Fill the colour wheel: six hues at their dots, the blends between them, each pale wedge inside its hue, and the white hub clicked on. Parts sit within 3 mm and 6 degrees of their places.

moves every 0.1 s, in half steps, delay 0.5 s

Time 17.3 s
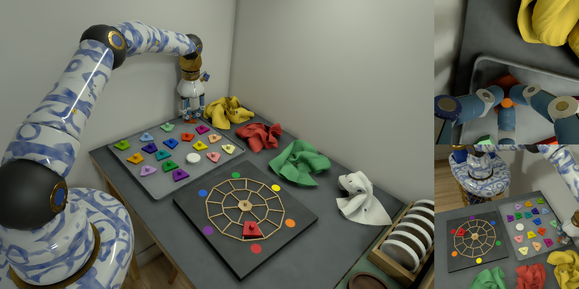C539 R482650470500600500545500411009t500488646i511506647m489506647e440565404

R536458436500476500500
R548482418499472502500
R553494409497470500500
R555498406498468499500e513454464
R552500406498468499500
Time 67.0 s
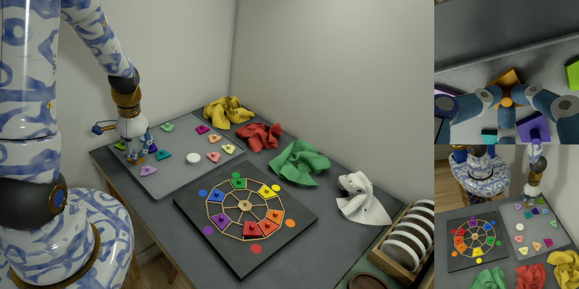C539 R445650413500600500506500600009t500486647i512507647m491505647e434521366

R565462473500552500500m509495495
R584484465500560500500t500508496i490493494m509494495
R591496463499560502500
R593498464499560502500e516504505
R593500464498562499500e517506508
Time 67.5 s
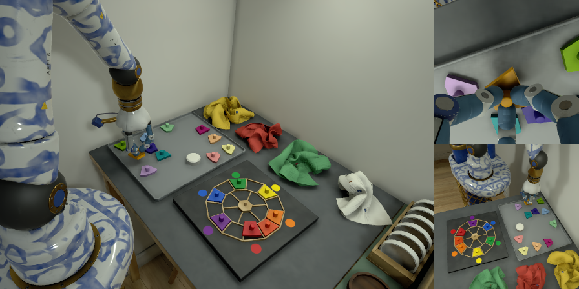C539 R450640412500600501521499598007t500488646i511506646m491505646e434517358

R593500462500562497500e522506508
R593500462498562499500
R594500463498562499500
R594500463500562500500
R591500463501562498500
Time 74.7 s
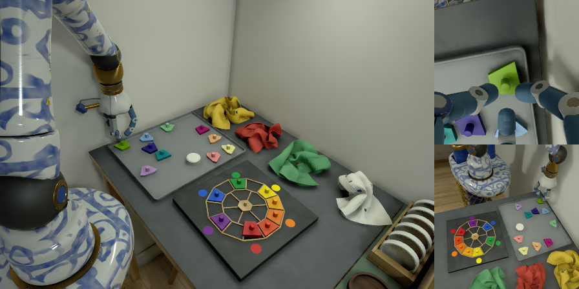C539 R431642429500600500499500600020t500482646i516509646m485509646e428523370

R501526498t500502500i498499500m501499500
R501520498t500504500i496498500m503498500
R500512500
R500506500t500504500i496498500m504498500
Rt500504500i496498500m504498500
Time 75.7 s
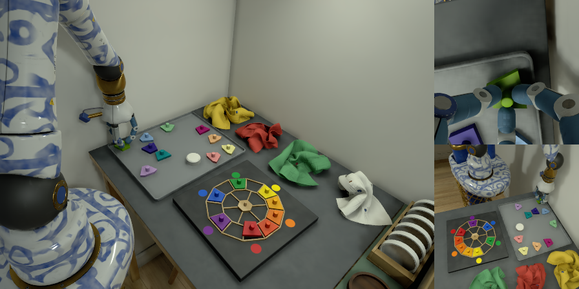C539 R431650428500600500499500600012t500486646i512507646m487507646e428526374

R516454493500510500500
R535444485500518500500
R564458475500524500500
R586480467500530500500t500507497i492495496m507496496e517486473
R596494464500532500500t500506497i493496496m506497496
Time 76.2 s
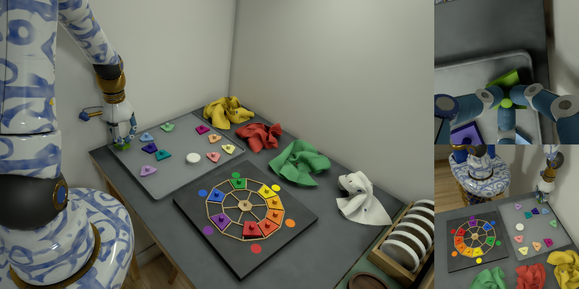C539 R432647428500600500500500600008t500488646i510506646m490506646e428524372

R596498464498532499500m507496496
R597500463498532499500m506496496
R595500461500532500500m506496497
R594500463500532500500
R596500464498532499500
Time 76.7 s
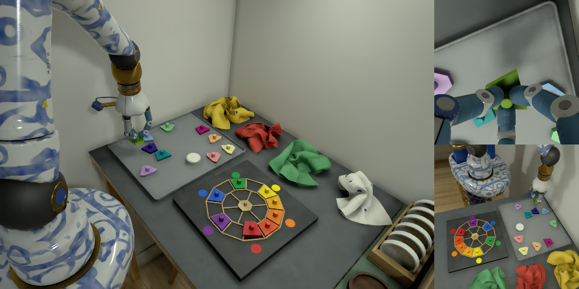C539 R447638422500600501521499598007t500488646i510506646m490506646e431520364

R596500464498532499500
R595500461498534499500
R595498461501532498500
R595498461501532498500
R596500464498532499500
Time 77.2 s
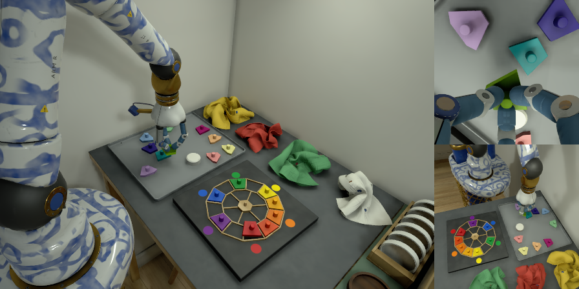C539 R476638410500600500552500585007t500488646i510506646m490506646e441520362

R597500463498532499500
R594500463501532498500
R594500463501532498500
R589502466498528499500
R578504470498524499500
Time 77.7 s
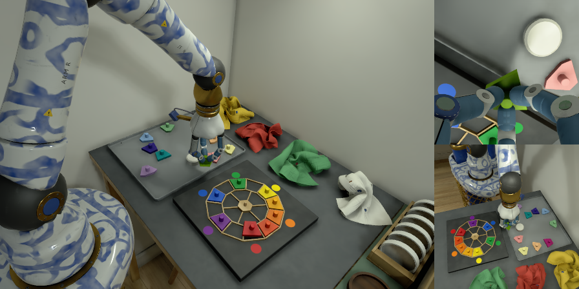C539 R502638400500600500576500565007t500488646i510506646m490506646e452523363

R550508479501514498500
R528512487t500506497i492494496m507495496
Ri492494495m508495495
R503502500
hold
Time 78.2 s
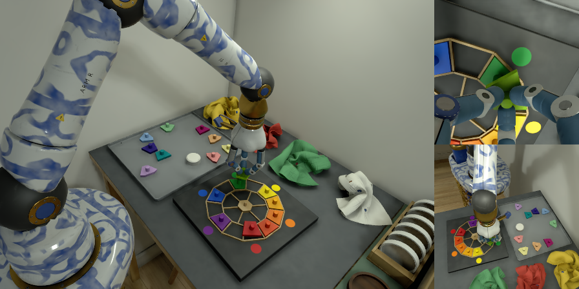C539 R527639390499600500591501541007t500488646i510506646m490506646e464530365

Rt500505497i494496496m506497497
R499502502500502500500
R499508502
R502514501500502500500m505496497
R503520500500504500500
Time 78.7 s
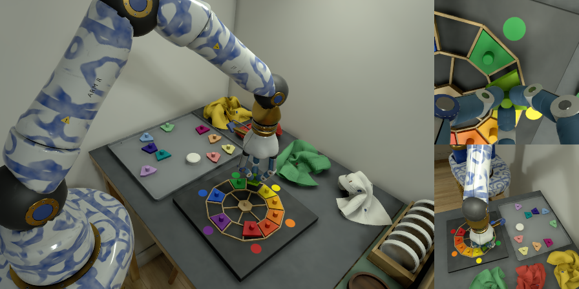C539 R531640388500600500592500540007t500488646i510506646m490506646e467531365

R502522501
R500518500
R500514500
R500510500
R500508500
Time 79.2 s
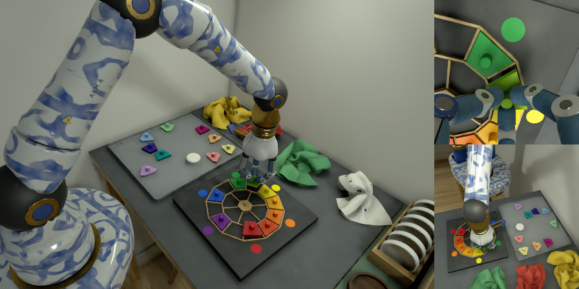C539 R531643388500600500592500538007t500488646i511506646m490506646e468532366

hold
hold
Rt500505499i495496498m505497498
Rt500502499i498499499m502499499
Rt500499500i501500500m499500500
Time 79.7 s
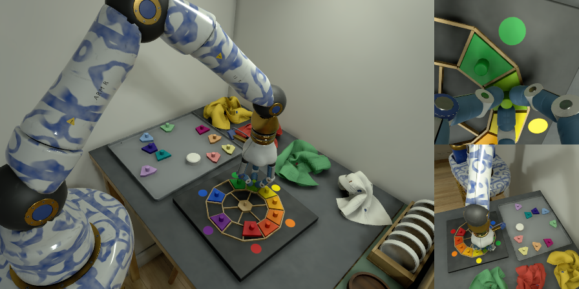C539 R531647389500600500593500537007t500488645i510506646m490506646e470534367

Rt500498500i501501500m499500500
Rm499500500
Rt500499500
R500500500t500498500i502501500m498501500
R500488500t500497500i503501500m497502500
R496472502500496500500
R476456511500482500500i502501500e467474494
R450452521498466499500t500499500i501501500m499501500e455466489
R428468532498456499500t500499501m499501501e453466485
R415488539500450500500e456472488
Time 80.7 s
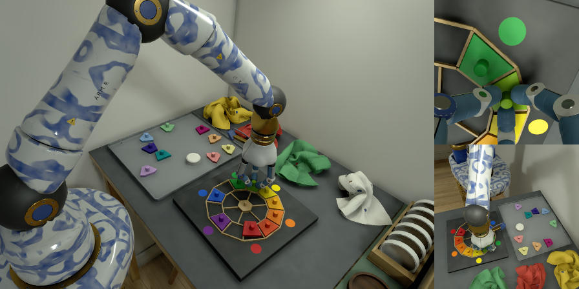C539 R531646389500600500593500537013t500485646i513507646m487507646e469534367

R408498541499446502500i501501501e458478492
R408500541499446502500
R409500542500446500500
R408500541500446500500
R408500541499448502500
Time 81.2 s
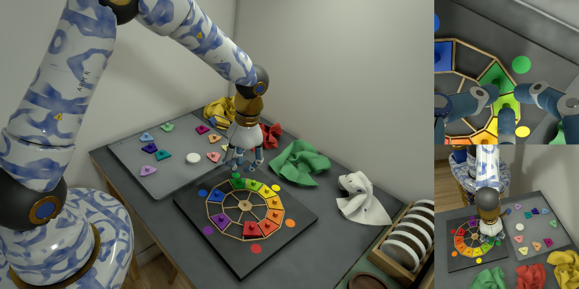C539 R516638395501600500576499565018t500483647i515508646m485509647e458526364

R408500541499446502500
R409500542500446503500
R411500541500448503500
R413506541500452500500
R423512535500458500500
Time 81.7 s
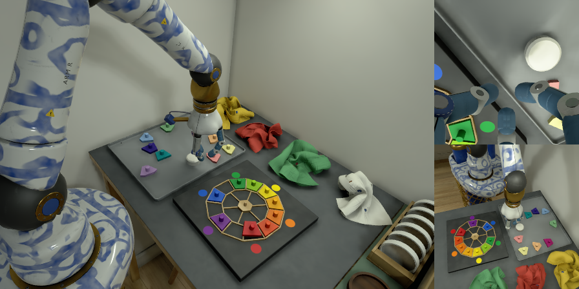C539 R491638407501600500533500594019t500483647i516509647m485509647e448521362

R448520523502472501500
R477524510502488501500
R492516504
hold
hold
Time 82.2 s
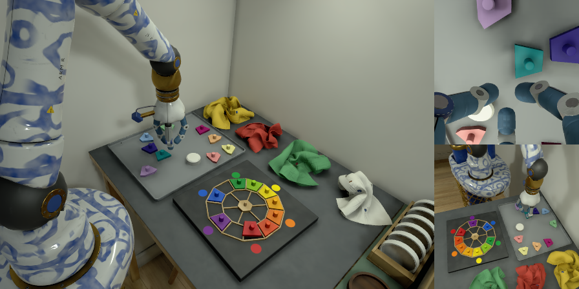C539 R467639418501600500486500599019t500483647i516509647m485509647e441521364

hold
hold
R500512497
R500524497
R498528499
R500526500t500503500i497498500m503498500
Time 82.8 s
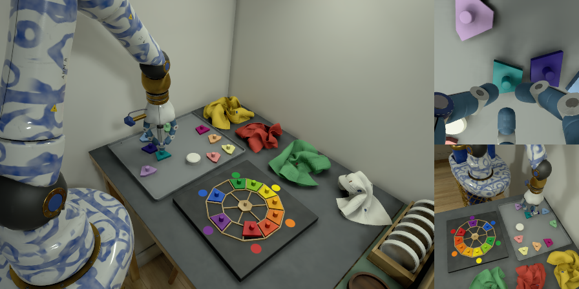C539 R464642420500600501481499598019t500483647i516509647m485509647e441522366

R500520500t500505500i495497500m505497500
R500512500t500505500i495497500
R500504500t500505500i495497500m505497500
Rt500505500i494497500m505497500
Rt500502499i497498498m503498498
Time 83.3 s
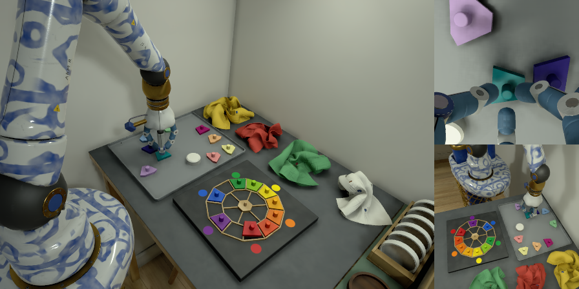C539 R463648420500600500481500598018t500483647i515509647m485509647e442524369

Rt500505497i493496495m507496495
R501500498t500508495i489494493m511494493
R501486498t500509495i488493493m512493493
R501472498500506500500t500507496i490494494m509495494
R507462495500526500500t500506497i492495495m508495495
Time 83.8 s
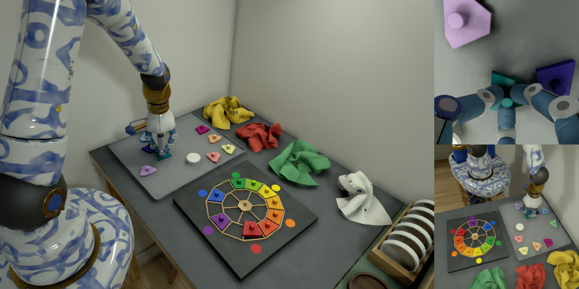C539 R463649420500600501481499598008t500488648i511506648m490506648e443524370

R513458490500544500500m507496496
R520466485499556502500
R528478481499562502500i490495495m509495495
R533488478500562500500t500508496i489494494
R534494476500562500500i488493494m511494494
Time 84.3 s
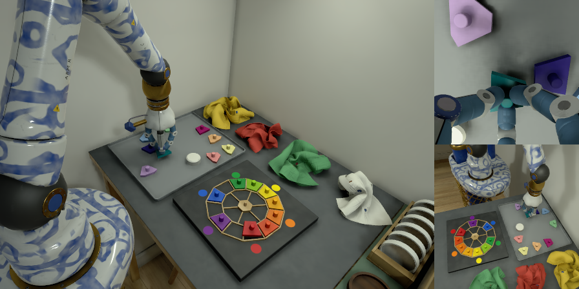C539 R464644419500600501489499599007t500488646i510506647m490506646e441522367

R533498478500562500500
R533500478500562500500
R533500475500562500500
R533500475500562500500
R534500476500562500500e496502505
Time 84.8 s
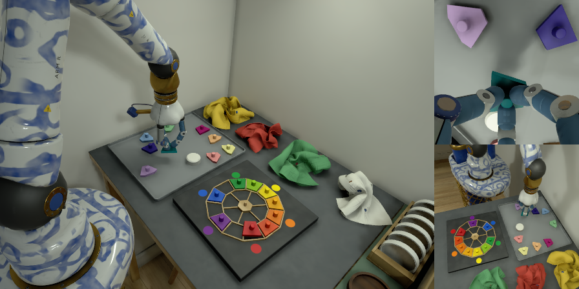C539 R472639414500600500545500589007t500489646i510506647m490506646e440520363

R534500476500562500500
R532498477498562499500
R533498475500562500500
R534500476500560500500
R534502476500562500500
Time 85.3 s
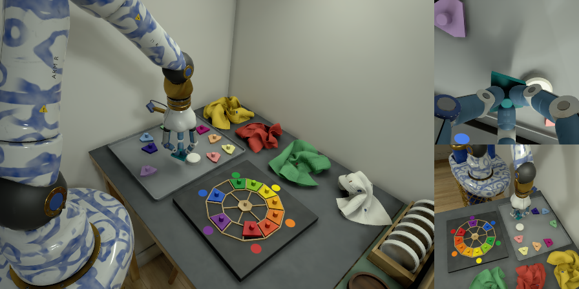C539 R481639407500600500588500548007t500489646i510506647m490506646e441520363

R533500478500562500500
R534498476500562500500
R534500476500562500500
R533500475500562500500
R533500475498562499500
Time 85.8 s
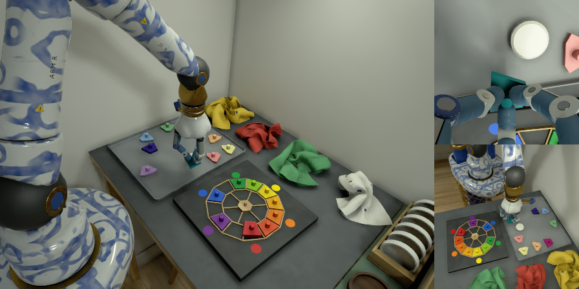C539 R490639400500600500600500491007t500489646i510506647m490506646e442521364

R534500476498562499500
R533500478500562500500
R533500478501562498500
R533502475501558498500
R533504475500550500500
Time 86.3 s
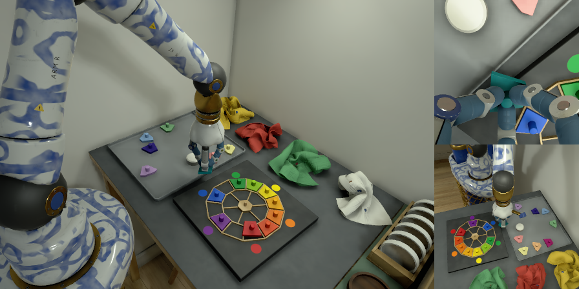C539 R498639394500600500580500441007t500489646i510506647m490506646e443522366

R529508480500534500500
R521512486500518500500
R512508492
hold
hold
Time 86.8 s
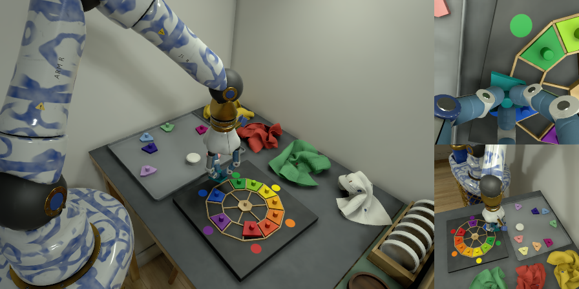C539 R508639388500600500534500406007t500489646i510506647m490506646e446525370

hold
R499508502
R500514503
R502518501
R502518501
R500516500i488493493m510493495
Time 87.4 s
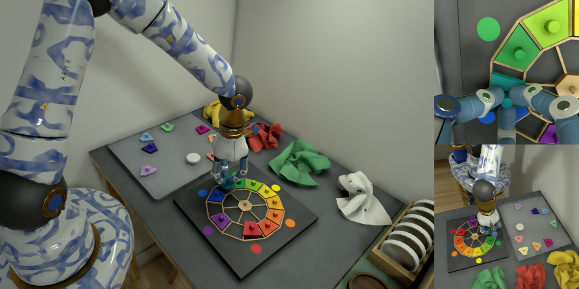C539 R512641385500600500523500403007t500489646i510506647m490506646e449527372

R500512500
R500510500
R500508500
Rt500507497i490493494m509495495
hold
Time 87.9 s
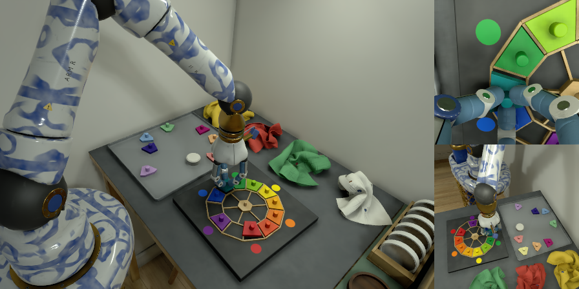C539 R512645385500600500523500403007t500489646i510506647m490506646e451529374

Rt500509496i489493493m510494494
hold
Rt500507497i491495495m508496496
Rt500502499i497498499m503498499
R500500500t500499500i501500500m499500500
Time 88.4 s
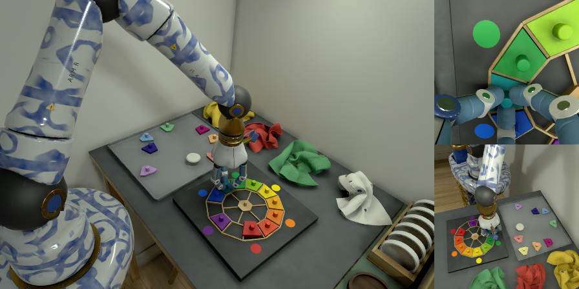C539 R512647385500600500523500403009t500487647i511506647m489506647e452530374

Rt500498500i501501500m499501500
Rt500498500i502501500m498501500
Rt500498500i502501500m498501500
Rt500498500i503501500m497502500
Ri503501500
hold
Ri502501500
R500498500t500498500i502502500m497502500
R500486500m496502500
R496472502500496500500t500498500m498501500
R477460515500482500500
R455458530500468500500m501500500e457474480
R435472543500458500500
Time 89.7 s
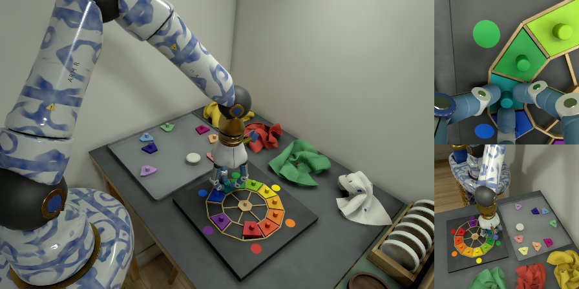C539 R512647385500600500523500403017t500484647i515508647m486508647e452530374

R425488552500452500500
R422498555499450502500i499500500
R419500556499448502500
R419500556500450500500
R420500554500450500500
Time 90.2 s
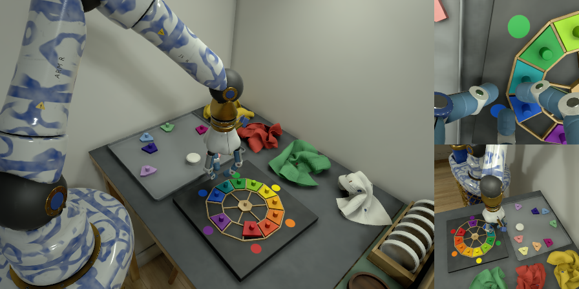C539 R505638390500600500539500408020t500482647i516509647m484509647e445525371

R420500554502450501500
R420498554502450501500
R420498554500450500500
R422500553499450502500
R425506552499454502500
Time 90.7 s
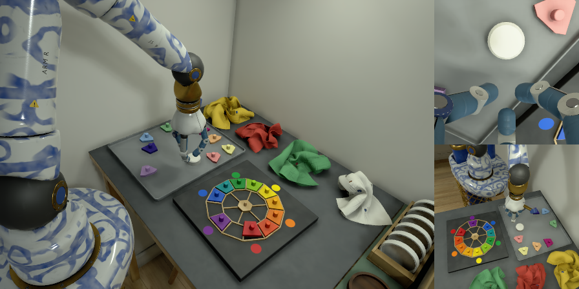C539 R481638407501600499581499441020t500482647i515509647m484509647e433521367

R434514547502460501500
R455520530502474501500
R477524515502490501500
R493516505502498501500
hold
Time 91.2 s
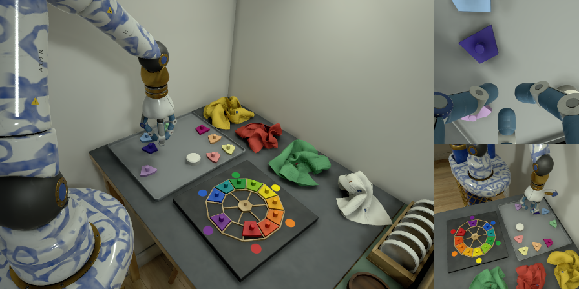C539 R459638422501600499599499484020t500482647i515509647m484509647e427522369

hold
hold
R500510500
R501522498
R501526498
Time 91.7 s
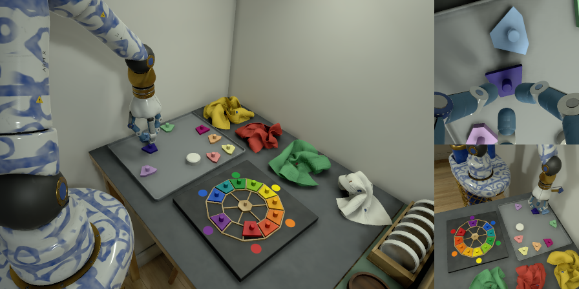C539 R453643427500600500600500496020t500482647i515509647m484509647e425525373

R500524500t500503500i498498500m502499500
R498520499t500505500i496497500m504497500
R500512500t500505500i496497500
Rt500505500i495497500m504497500
Rt500505500i495497500m505498500
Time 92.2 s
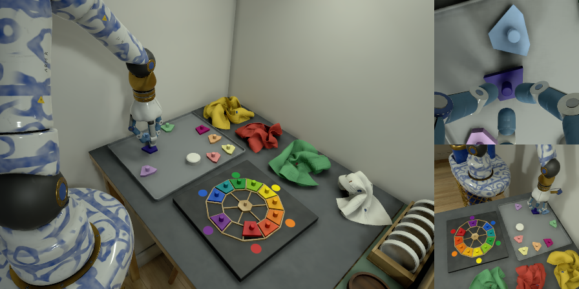C539 R453646426500600500600500496020t500482647i515509647m484509647e426526375

Rt500501500i499500500m505498500
Rt500503498i496498497m504498498
Rt500506496i491495494m507496495
R500488500t500507496m507495494
R503470497500496500500
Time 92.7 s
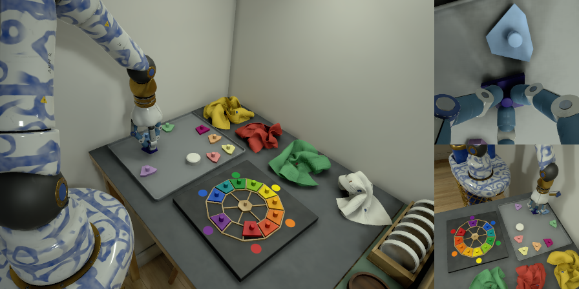C539 R453649427500600500600500496009t500488647i511506648m489506647e426527377

R516454480500488500500m507496496
R534448461500478500500
R553462440500470500500m508496496
R565486426498464499500t500507497i491494495m509495495
R572498420498462499500t500508496i489494494m510494494
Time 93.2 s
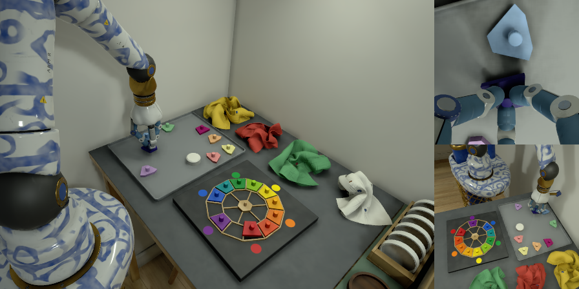C539 R453646426500600500600500498007t500489646i510506646m489506646e426526375

R572500420498462499500i489493494m511494494
R572500420498462499500
R571500421498462499500
R571500418498462499500
R572500417498462499500
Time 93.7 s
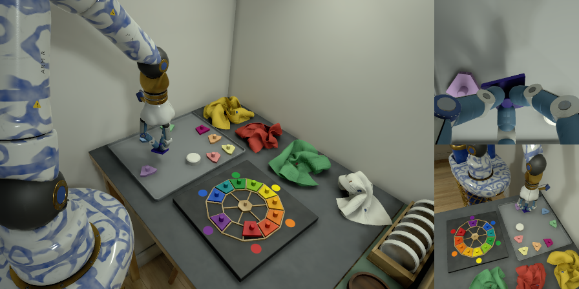C539 R468639410500600501597500526007t500489646i510506646m490506646e434518361

R571500421498462499500
R570500423498464499500
R567502423498466499500
R560504432498470499500
R543508453498480499500
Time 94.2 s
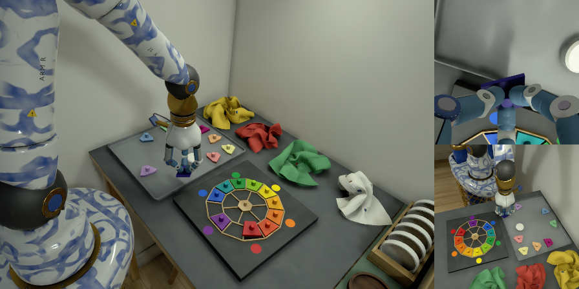C539 R487638387500600501581499559007t500489646i510506646m490506646e443516352

R524512473
R512508489498498499500
hold
hold
hold
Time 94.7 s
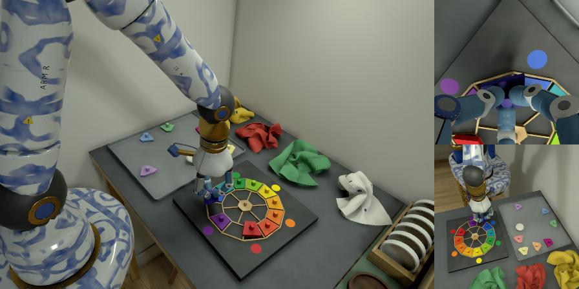C539 R503640368500600501561499579007t500489646i510506646m490506646e451517348

R497508500
R496516502
R497518503
R499518502e506508518
R497516500e506508515
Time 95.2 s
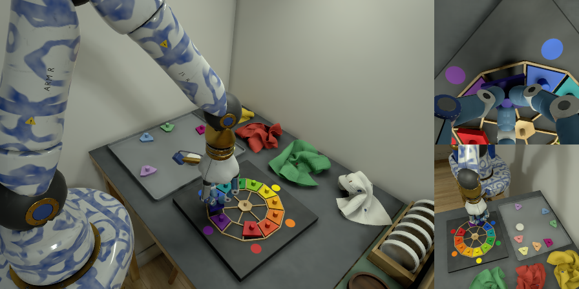C539 R505641367500600500560500580007t500489646i510506646m490506646e452517349

R499514502
R500510500
R500508500
hold
hold
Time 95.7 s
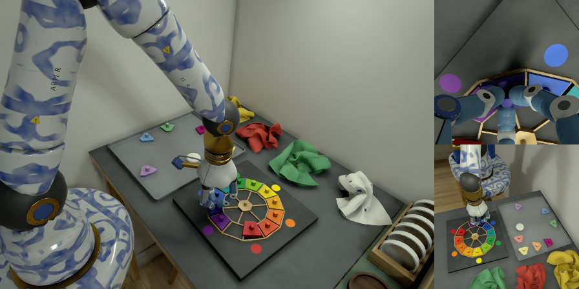C539 R504645367500600500560500580007t500489646i510506646m490506646e454519351

Rt500504498i494496497m505497497
R500500500t500501500i499500500m501500500
Rt500499500i501500500m499500500
Rt500498500i501501500m499501500
Rt500498500i502501500m498501500
Rt500498500
hold
R500498500t500499500i502501500
R500488500t500498500m498501500
R499474504t500498500i502501500
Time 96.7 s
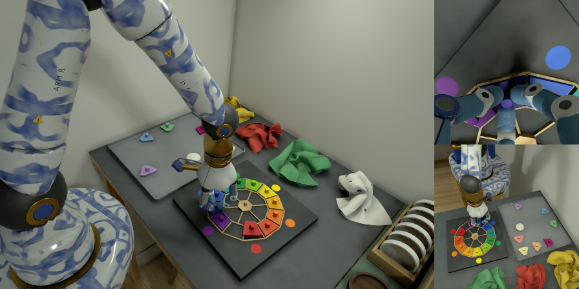C539 R504647367500600500560500580012t500486646i512507647m487507646e455520353

R494462526t500497500i502501500m498501500
R492456555
R489470581
R485488598500498500500
R483498607
R484500606
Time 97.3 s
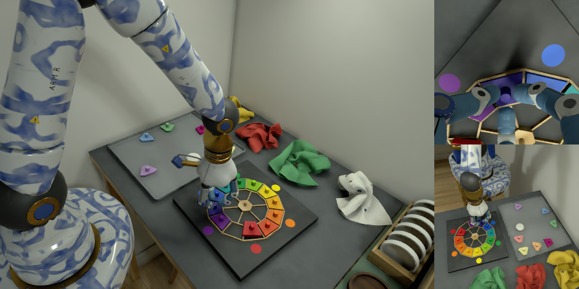C539 R504641370500600500560499580017t500483646i514508647m485508647e452518351

R484500606502498501500
R484500606
R484500606
R483500607501498498500
R485500608
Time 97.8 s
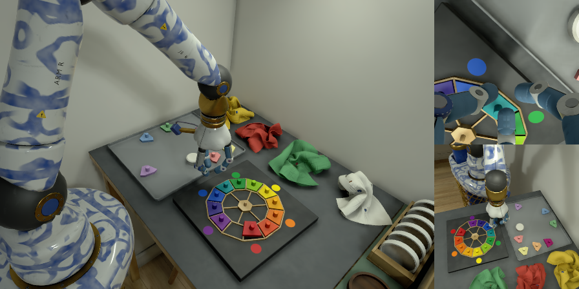C539 R500638393500600499560500580019t500482646i515509647m485509647e449520358

R486500607503498500500
R486500604
R484500603503498500500
R486506597
R489514584500498500500
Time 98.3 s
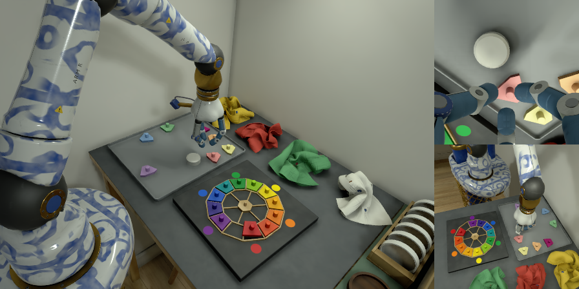C539 R496638422500600499558501581019t500482646i515509647m485509647e449528373

R493520556
R497522526
R499514507
R500504500503500500500
hold
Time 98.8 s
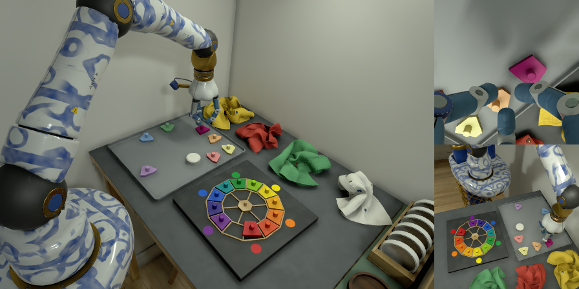C539 R493639450500600499557500582019t500482646i515509647m485509647e450541387

hold
hold
hold
R503510500
R504524501
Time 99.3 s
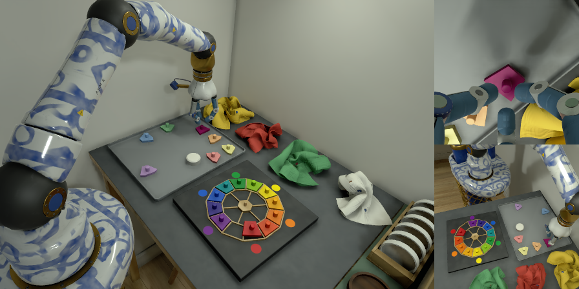C539 R492643456500600500557500582019t500482646i515509647m485509647e451548392

R503528500
R501526498t500503500i497498500m502499500e497512510
R501520498t500505500i495497500m504498500
R500514500m504498500
Rt500505500i495497500m505498500
Rt500505500i495497500m505497500
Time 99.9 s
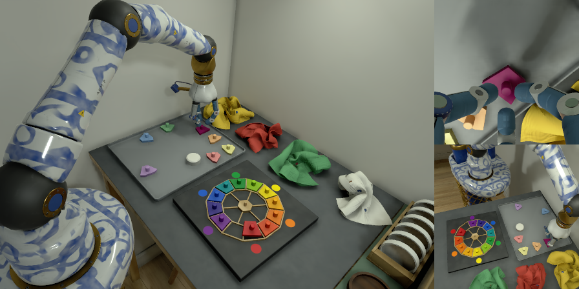C539 R493646456500600500557500582019t500482646i515509647m485509647e451549393

Rt500499500i499500499m502499500
Rt500503498i495497496m504497497
R500498500t500506496i490495494m508495494
R500486500t500508496i489494494m509495494
R501470496500502500500t500506497i492496496m507496496
